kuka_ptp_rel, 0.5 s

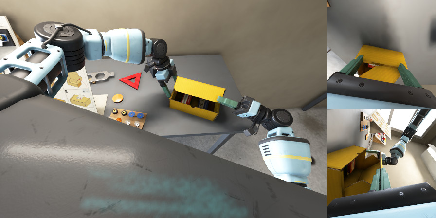R joints 38 16 -17 79 111 -72 -19, 502 -70 159, 8 100 4, -46 0 89, 3. L joints 99 29 -108 68 115 -56 -62, 571 149 82, 0 -39 -92, 100 -2 1, 99. Torso joints 492. Base. Head 21 56. Camera 112 25 584, 52 20 -83, 35 -94 0

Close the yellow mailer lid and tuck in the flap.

R: PTP_REL {A1 2.33, A2 -1.64, A3 0.38, A4 -5.88, A5 0.73, A6 -2.33, A7 -18.75}
R: GRIP(3.4)
L: PTP_REL {A1 -0.25, A2 -0.07, A3 -0.01, A4 -0.20, A5 0.08, A6 0.03, A7 -0.17}
